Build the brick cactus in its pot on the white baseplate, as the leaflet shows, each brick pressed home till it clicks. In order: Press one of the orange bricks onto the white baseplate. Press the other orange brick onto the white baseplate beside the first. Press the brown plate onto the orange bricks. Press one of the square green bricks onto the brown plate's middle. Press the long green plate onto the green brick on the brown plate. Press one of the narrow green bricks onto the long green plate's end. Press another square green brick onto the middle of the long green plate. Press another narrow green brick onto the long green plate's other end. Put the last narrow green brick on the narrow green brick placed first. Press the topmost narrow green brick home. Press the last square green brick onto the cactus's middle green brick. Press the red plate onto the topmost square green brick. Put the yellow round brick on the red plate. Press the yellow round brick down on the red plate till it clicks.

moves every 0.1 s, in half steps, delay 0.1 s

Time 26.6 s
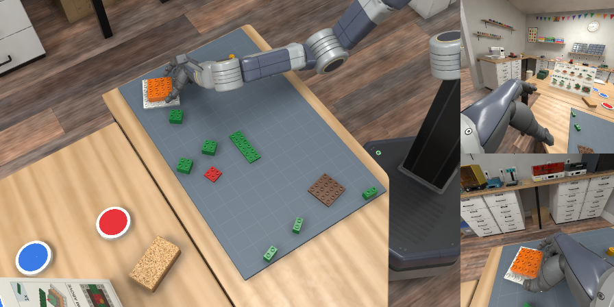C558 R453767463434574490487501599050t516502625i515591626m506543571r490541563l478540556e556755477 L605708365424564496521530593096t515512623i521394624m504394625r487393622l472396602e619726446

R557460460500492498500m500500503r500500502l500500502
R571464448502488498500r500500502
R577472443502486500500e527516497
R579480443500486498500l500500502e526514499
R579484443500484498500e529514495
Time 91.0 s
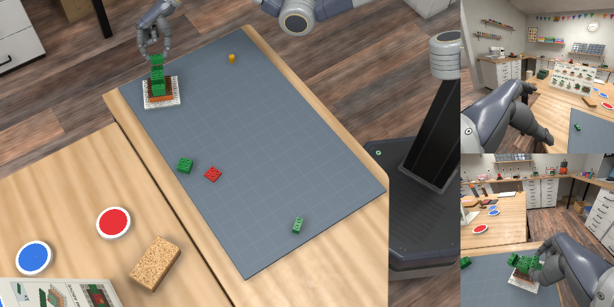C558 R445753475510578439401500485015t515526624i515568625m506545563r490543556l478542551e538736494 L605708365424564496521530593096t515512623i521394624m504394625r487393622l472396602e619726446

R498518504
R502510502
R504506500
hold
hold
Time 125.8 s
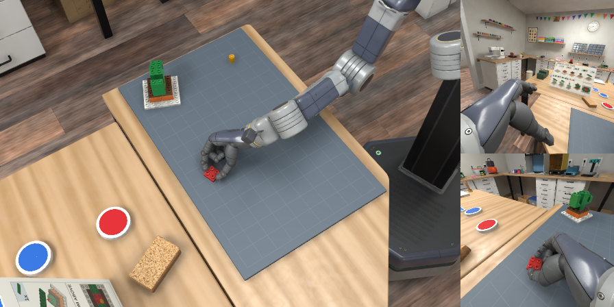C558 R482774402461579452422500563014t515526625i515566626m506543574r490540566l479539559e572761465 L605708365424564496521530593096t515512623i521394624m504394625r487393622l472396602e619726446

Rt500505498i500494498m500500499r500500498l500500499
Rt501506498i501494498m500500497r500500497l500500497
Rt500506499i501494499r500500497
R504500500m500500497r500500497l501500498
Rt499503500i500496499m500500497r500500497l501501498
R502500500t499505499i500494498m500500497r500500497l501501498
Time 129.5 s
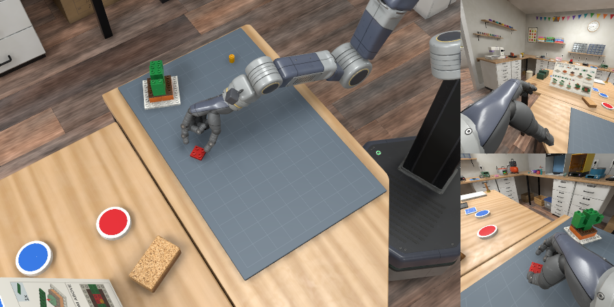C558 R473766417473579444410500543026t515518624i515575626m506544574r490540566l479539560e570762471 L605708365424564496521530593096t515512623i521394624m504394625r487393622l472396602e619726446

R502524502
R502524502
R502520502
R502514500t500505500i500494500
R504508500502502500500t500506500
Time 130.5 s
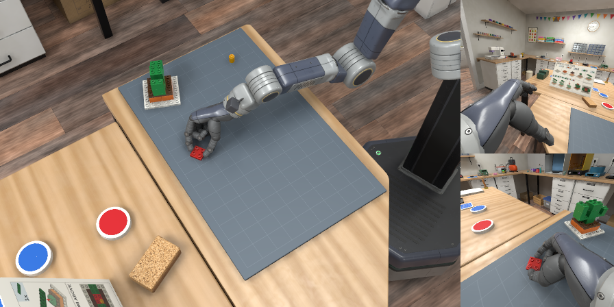C558 R472774417473579445410500544015t515524624i515566626m506544574r490540566l479539560e573763472 L605708365424564496521530593096t515512623i521394624m504394625r487393622l472396602e619726446

Rt500508498i501492497m500500498r500501498l500500498
Rt501509498i501494497m500500497r500500497
Rt501510498i501493498m500500497r500500497l501500497
Rt500506499i501494499m500500497r500500497
Rt499506499i501493498m500500497l501501498
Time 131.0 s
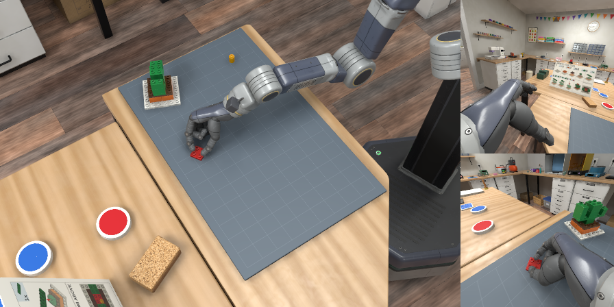C558 R472773417473579445410500544007t517530624i516560625m507544570r490540562l479539556e573763472 L605708365424564496521530593096t515512623i521394624m504394625r487393622l472396602e619726446

Rt499507499i501492498m500500497r500501498l500501498
Rt499508498i501491497m500500497r500501498l500501498
R502492500t499509498i501490497m500500497r500501497l500500498
R502480500t500510497i502489496m500500497l500501498
R499460506500498502500t500509498i501490497m500500497r500501498l500501498
R496446514t500505499i501495499r500501498l500501498
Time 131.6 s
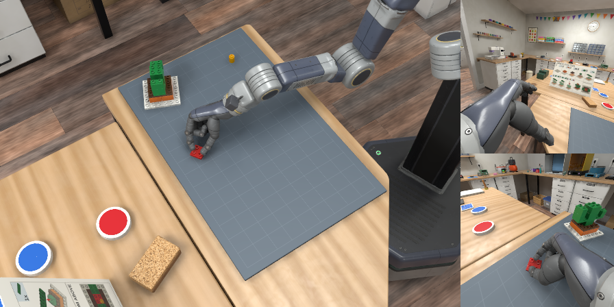C558 R472770417473579445410500543007t516530624i516560625m507544565r490541558l478541553e572763472 L605708365424564496521530593096t515512623i521394624m504394625r487393622l472396602e619726446

R487432529500494500500t500503499i500496499m500501499
R477426542498486500500r500501500
R469432555500480500500m500500501l501500501
R464440564500478500500e449476524
R462450570500474500500
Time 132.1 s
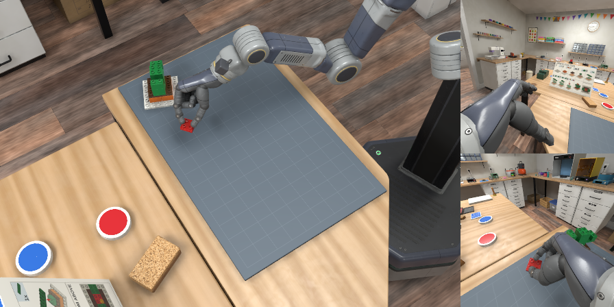C558 R465752429481579442405500531008t516529624i516559625m507544565r490543558l479541552e561758474 L605708365424564496521530593096t515512623i521394624m504394625r487393622l472396602e619726446

R461460572500472500500
R461468572500472500500
R459474574500472502500
R459480574500472502500
R459484574500472500500
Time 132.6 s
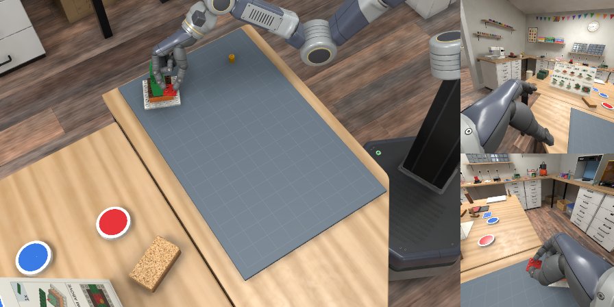C558 R454744449497579439400500505007t516529624i516559625m507544565r490543558l479541552e547748483 L605708365424564496521530593096t515512623i521394624m504394625r487393622l472396602e619726446

R464492566500476500500t500504499
R469498557500480502500t500506499i501494498m500500499
R477504546500486502500t500507498i501493497r500500499l500500499
R484508534500490500500t500509498i501491497m500501498
R491510521502494500500t501510497i502490497r499500498
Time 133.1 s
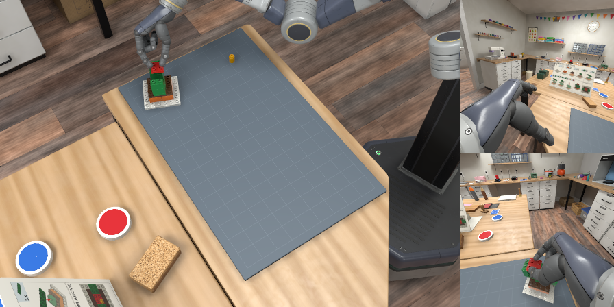C558 R446745464508579439401500487008t515529624i516559625m507545564r490543557l479541552e538737490 L605708365424564496521530593096t515512623i521394624m504394625r487393622l472396602e619726446

R497510512t501506498i501495498
R499508506t500503499i500497499
R502504502m500499501r500500501
Rm500499502l500500501
R502500500
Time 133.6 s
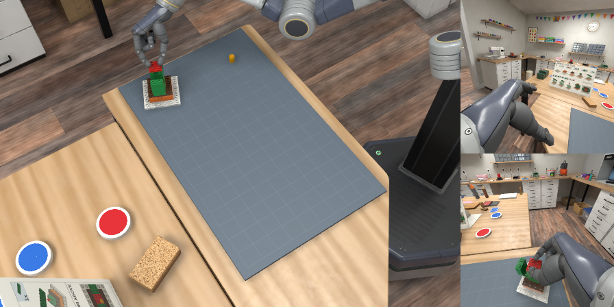C558 R445747465508579439401500486008t515529624i516559625m507544564r490542557l478541552e538737491 L605708365424564496521530593096t515512623i521394624m504394625r487393622l472396602e619726446

Rr500500501
hold
hold
R504498498504502496500
R502498498507504493500
R502498498
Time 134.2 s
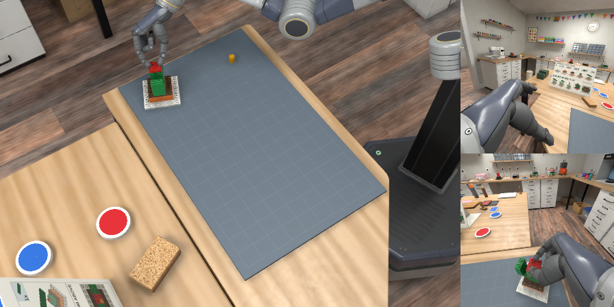C558 R445747465509580441401502487008t515529624i516559625m507544565r490542558l478541552e537736491 L605708365424564496521530593096t515512623i521394624m504394625r487393622l472396602e619726446

R502500498502502498500
R504502498
R504502498
R504504500
R502502500
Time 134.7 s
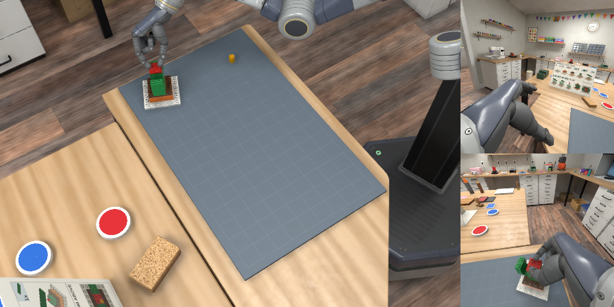C558 R445748465510581442401504489008t515529624i516560625m507544565r490542558l478541552e537736491 L605708365424564496521530593096t515512623i521394624m504394625r487393622l472396602e619726446

R502502500
Rt500505499i501495498
Rt500507499i501494498m500500499r500500499
Rt500508498i501492497m500501499l501500499
R504502500t501510497i502490497r500501498
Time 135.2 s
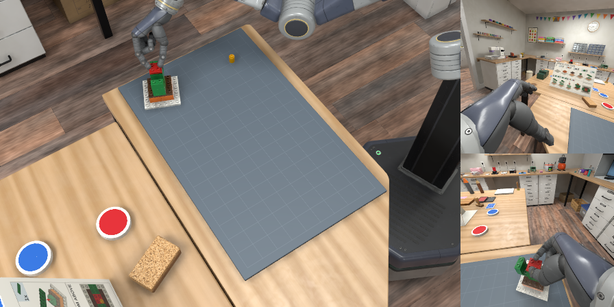C558 R445748465510581442401504489008t515529624i516559624m507544564r490542557l478541552e537736491 L605708365424564496521530593096t515512623i521394624m504394625r487393622l472396602e619726446

R504508500t501512496i502489496m500500499l500500499
R504512500t501512497
R504518500
R502522500
R502518500
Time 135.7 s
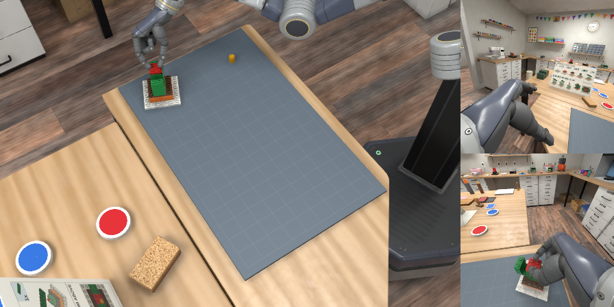C558 R445749465509581442401503489008t517529624i517559624m507545563r490543556l478541551e537736491 L605708365423564496520530593096t515512623i521394624m504394625r487393622l472396602e619726446

hold
hold
R504506500t499510497i500492497m500500501r500500501
R504498500t499502499i499502500m500498503r500500503l501498502
R504496500t499493500i499512501m499499507r500498504l501499504
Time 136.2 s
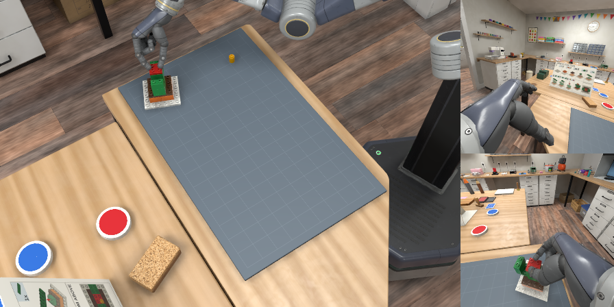C558 R445749465510581442401504488008t516529624i516559624m507544564r490543557l478541552e537736491 L605708365424564496521530593096t515512623i521394624m504394625r487393622l472396602e619726446

Rt499490500i499516501r500497508l501499505
Rt499489501i499514501m500500504r500498506l500499504
Rt499494500i499506500m500500502r500499505l500500502
Rt500498500m500500504l500500502
R504494500
